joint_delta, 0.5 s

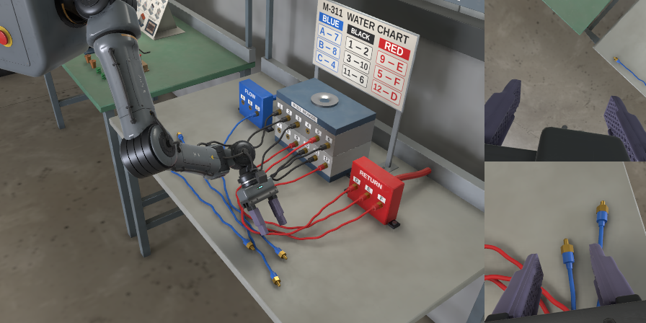R joints -39 33 4 95 45 -81 -95, 106 -627 866, -33 -63 -71, -89 46 0, 52. L joints 143 -3 132 72 78 61 -144, 535 396 1439, 0 0 -100, 0 -100 0, 94. Torso joints 588. Base. Camera -764 -975 1771, 72 36 -59, 44 -90 -1

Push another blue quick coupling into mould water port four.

R545450535408444574501477 B500500500
